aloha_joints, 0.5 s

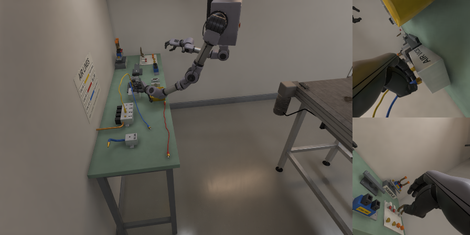R joints -11 6 113 -17 -24 -1, 521 -331 230, 66 -33 -67, 75 24 62, 30, tips 15 25 125, 22 69 126, 5 70 126, -11 40 66, -27 37 59. L joints 17 2 43 -51 36 -42, 653 211 85, 98 18 -13, -18 98 0, 8, tips 14 -33 124, 21 -56 126, 5 -57 125, -12 -43 55, -28 -41 50. Torso joints 621. Base. Camera -93 1525 904, 23 -76 -60, -96 -27 -4
[0.298, 0.029, 0.743, -0.891, 0.630, -0.726, 0.08, 0.014, -0.033, 0.124, 0.021, -0.056, 0.126, 0.005, -0.057, 0.125, -0.012, -0.043, 0.055, -0.028, -0.041, 0.050, -0.185, 0.100, 1.974, -0.303, -0.412, -0.025, 0.31, 0.015, 0.025, 0.125, 0.022, 0.069, 0.126, 0.005, 0.070, 0.126, -0.011, 0.040, 0.066, -0.027, 0.037, 0.059, 0.621, 0.000, 0.000, 0.000]

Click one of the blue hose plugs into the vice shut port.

[0.288, 0.032, 0.734, -0.878, 0.628, -0.732, 0.00, 0.023, -0.079, 0.097, 0.018, -0.024, 0.109, 0.005, -0.036, 0.115, -0.012, -0.042, 0.056, -0.028, -0.040, 0.051, -0.188, 0.099, 1.977, -0.303, -0.413, -0.025, 0.31, 0.015, 0.025, 0.125, 0.022, 0.069, 0.126, 0.005, 0.070, 0.125, -0.011, 0.040, 0.066, -0.027, 0.037, 0.059, 0.621, 0.000, 0.000, 0.000]
